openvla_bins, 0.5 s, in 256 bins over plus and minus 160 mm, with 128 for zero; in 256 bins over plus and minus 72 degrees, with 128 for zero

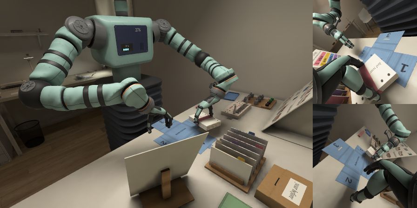R 10 95 589, 5 91 41, 88 -23 40, 68, tips 13 -1 105, 18 79 105, 4 80 105. L 219 68 678, 6 91 41, 90 -23 37, 79, tips 12 6 104, 18 -87 105, 3 -84 106. Base. Camera 422, -6 -91 -41

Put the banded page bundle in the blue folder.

128 128 128 128 128 128 215 128 128 128 128 128 128 128 128 128 85 133 131 131 177 150 202 128 128 128 128 128 128 128 128 128 128 128 128
